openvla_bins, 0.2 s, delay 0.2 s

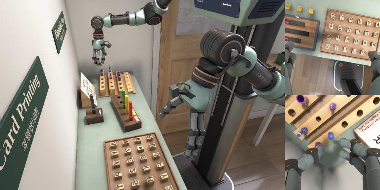R -261 -203 1154, -3 87 50, -38 45 -81, 23, tips 0 -21 145, 12 19 146, -12 19 146. L 88 96 493, -35 84 41, -37 -52 77, 126, tips 0 75 145, 12 -74 147, -12 -74 147. Base. Camera 625, 0 -83 -56

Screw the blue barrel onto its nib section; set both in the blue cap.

128 136 133 128 128 128 47 128 128 128 128 128 128 128 128 128 128 128 128 128 128 128 255 128 128 128 128 128 128 128 128 128 128 128 128
